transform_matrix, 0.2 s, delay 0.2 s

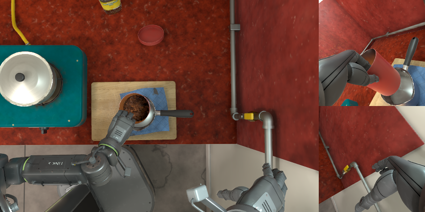R 514 54 1197, 0 0 -100, 100 0 0, 81, tips 13 -10 103, 18 89 104, 3 90 105, -11 90 102, -24 88 86. L 345 259 834, 20 17 -96, -80 -53 -27, 0, tips 13 -34 105, 17 -45 106, 4 -44 105, -11 -47 102, -23 -59 92. Camera 424 236 1700, 3 3 -100, 88 -47 1
right matrix: 0.000 1.000 -0.003 0.514 1.000 0.000 -0.002 0.054 -0.002 -0.003 -1.000 1.197; gripper: 0.081; thumb: 0.013 -0.010 0.103; index: 0.018 0.089 0.104; middle: 0.003 0.090 0.105; ring: -0.011 0.090 0.102; little: -0.024 0.088 0.086
left matrix: 0.560 -0.803 0.205 0.345 -0.828 -0.533 0.173 0.259 -0.030 -0.266 -0.964 0.834; gripper: 0.000; thumb: 0.013 -0.034 0.105; index: 0.017 -0.045 0.106; middle: 0.004 -0.044 0.105; ring: -0.011 -0.047 0.102; little: -0.023 -0.059 0.092

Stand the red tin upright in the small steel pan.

right matrix: 0.000 1.000 -0.002 0.514 1.000 0.000 -0.001 0.054 -0.001 -0.002 -1.000 1.197
left matrix: 0.558 -0.803 0.209 0.342 -0.829 -0.531 0.174 0.246 -0.029 -0.271 -0.962 0.835; thumb: 0.017 -0.068 0.086; index: 0.016 -0.026 0.097; middle: 0.004 -0.038 0.101; ring: -0.010 -0.043 0.100
